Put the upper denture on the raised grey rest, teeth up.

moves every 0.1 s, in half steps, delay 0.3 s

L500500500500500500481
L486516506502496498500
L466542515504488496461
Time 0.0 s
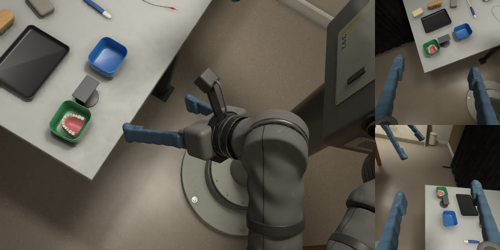C569 R540662379441537429420464548124e600702475 L520675311448576539580527554124e570665213

L445572526506480492500
L429596534506474488460
L419608538508472488466
L417616538508470486465
L415618538508468488500
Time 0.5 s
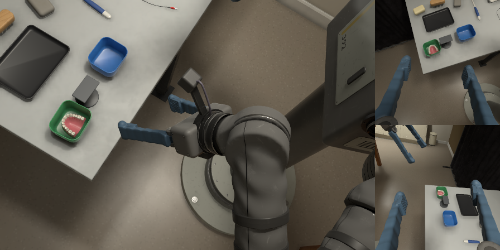C569 R540662379441537429420464548124e600702475 L514682313448577538577523560086e567668215

L417620538508468488500
L419620538508468488500
L421622536508468488500
L425624534508468488500e474558561
L427626534508468488500e476546557
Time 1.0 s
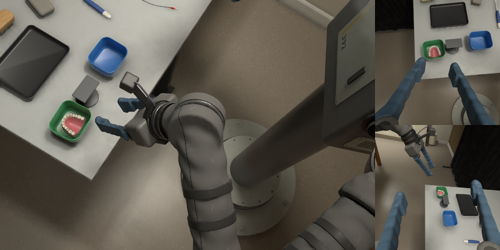C569 R540662379441537429420464548124e600702475 L496708322449580530563511577047e557682228

L437618530508470490500e477528549
L449602523508474492500e483524540
L464574515506482494500
hold
hold
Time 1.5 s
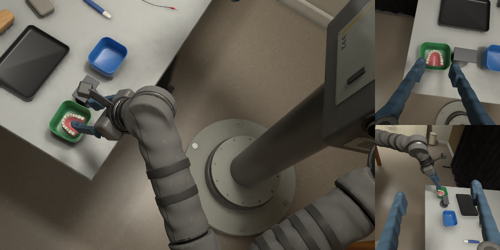C569 R540662379441537429420464548124e600702475 L483730328451583524547502588047e553690238

hold
L500502500
hold
L496502502
L482508506
L468518511
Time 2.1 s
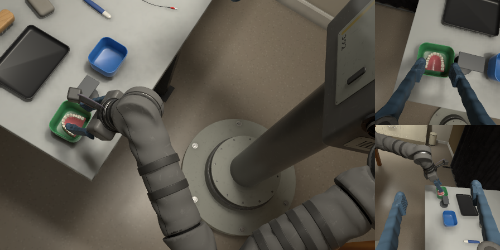C569 R540662379441537429420464548124e600702475 L479737329451584523542500591047e552693242

L456530515e485502526
L456538515e485498526
L464544511e489502522
L478546507
L488544502
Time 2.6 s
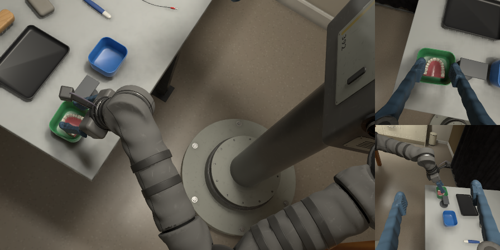C569 R540662379441537429420464548124e600702475 L474741331451584523542500591047e550694245

L496540502500502502500
L500534502
L500526500
L500516500
hold
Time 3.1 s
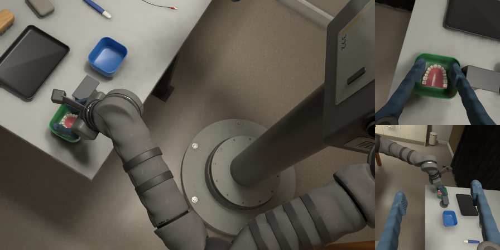C569 R540662379441537429420464548124e600702475 L470749332451584523542500591047e549695248

hold
L500500500500500500493
hold
hold
hold
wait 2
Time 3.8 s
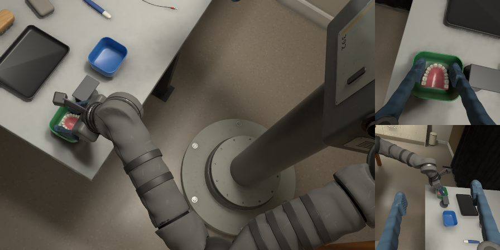C569 R540662379441537429420464548124e600702475 L470752332451584523543500590047e550697248

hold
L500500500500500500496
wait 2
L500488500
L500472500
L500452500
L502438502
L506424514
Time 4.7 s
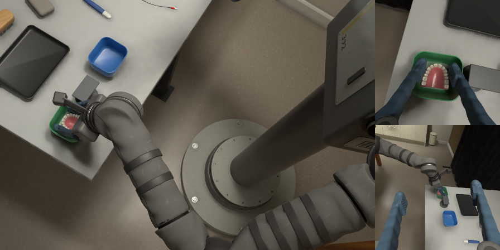C569 R540662379441537429420464548124e600702475 L470750332451584523543500590043e550697248

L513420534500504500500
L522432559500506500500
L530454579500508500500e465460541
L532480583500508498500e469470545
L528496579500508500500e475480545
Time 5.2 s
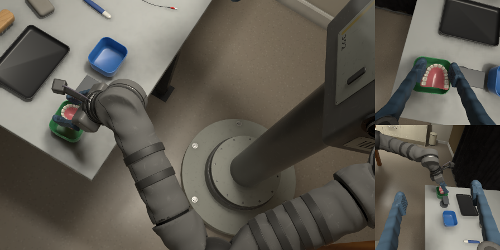C569 R540662379441537429420464548124e600702475 L472738335451584524544500590043e547691248

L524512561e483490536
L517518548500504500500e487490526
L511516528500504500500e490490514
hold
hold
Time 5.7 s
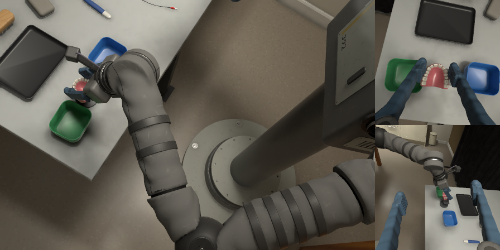C569 R540662379441537429420464548124e600702475 L478735351452584526548500588043e541686257

hold
hold
L500508498496500492500
L498516496492500484500
L498518498492500484500
L498518498
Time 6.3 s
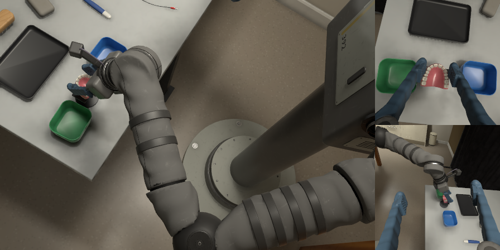C569 R540662379441537429420464548124e600702475 L478737353453584527549500587043e541685258

hold
hold
hold
L500502500500500500517
hold
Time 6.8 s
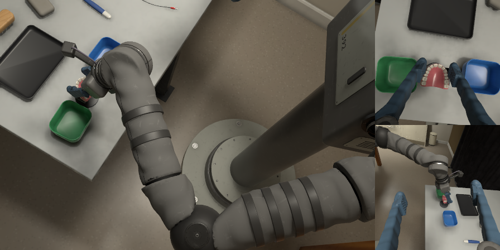C569 R540662379441537429420464548124e600702475 L478739352459588523549500587043e539684261

hold
hold
L500494500500500500520
L502470498
L508440496
L518410490
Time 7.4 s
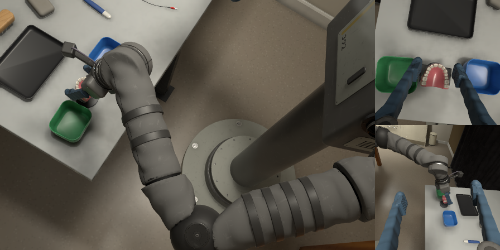C569 R540662379441537429420464548124e600702475 L478740352459588523549500587065e539684261

L530394483
L537396479
L539410479
L530442483
hold
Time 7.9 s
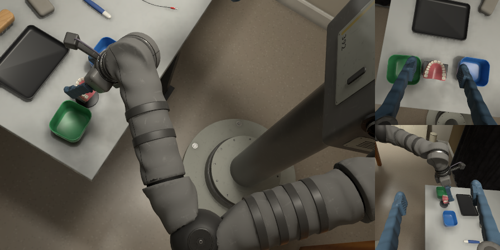C569 R540662379441537429420464548124e600702475 L481726351459588524549500587080e539677258

L506490496
hold
hold
hold
hold
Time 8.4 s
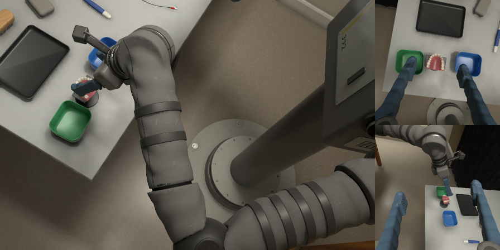C569 R540662379441537429420464548124e600702475 L486716348459588523549500587080e539671254

hold
hold
hold
hold
hold
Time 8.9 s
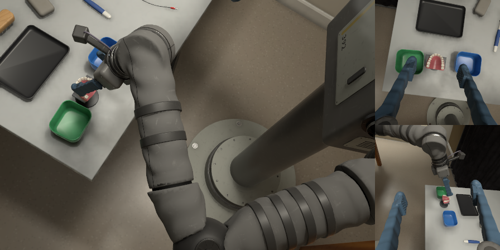C569 R540662379441537429420464548124e600702475 L486716348459588523549500587080e539670254

hold
hold
hold
hold
hold
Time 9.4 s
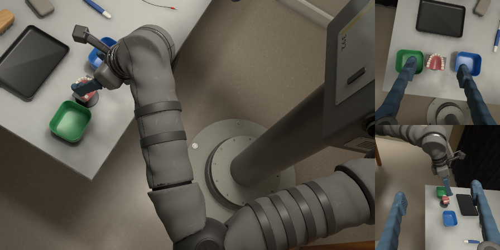C569 R540662379441537429420464548124e600702475 L486716348459588523549500587080e539670254

done
